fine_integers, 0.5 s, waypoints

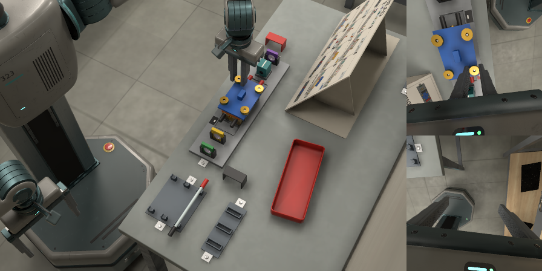R 436 -221 1024, 0 0 -100, 0 -100 0, 128. L 430 444 953, 0 0 -100, -98 -17 0, 24. Base. Camera 1054 -259 2198, -39 34 -86, 72 69 -5
43635,-22090,102448,31401,-16,-40,12800,43048,44432,95322,24038,-20165,-13,2382,0,0,0

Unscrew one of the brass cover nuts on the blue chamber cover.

43643,-22072,102444,31409,-15,-42,12800,43077,44428,95311,16701,-26551,-31,3882,-13,13,1
